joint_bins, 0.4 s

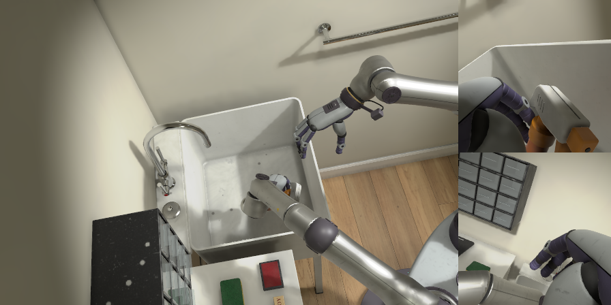R joints -42 24 57 4 64 -1, 463 62 721, -7 36 -93, 73 65 20, 84, tips 16 1 137, 27 101 138, 6 102 138, -16 102 134. L joints -7 63 56 29 54 -79, 625 46 246, -8 -17 -98, -33 93 -13, 21, tips 16 -31 136, 24 -69 138, 5 -69 138, -13 -65 132. Camera 104 646 1864, 42 -33 -84, -79 -58 -16

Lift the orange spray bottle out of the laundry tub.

165 130 140 177 124 109 202 128 128 128 128 128 128 128 128 128 128 128 128 131 106 125 138 172 154 15 128 128 128 128 128 128 128 128 128 128 128 128
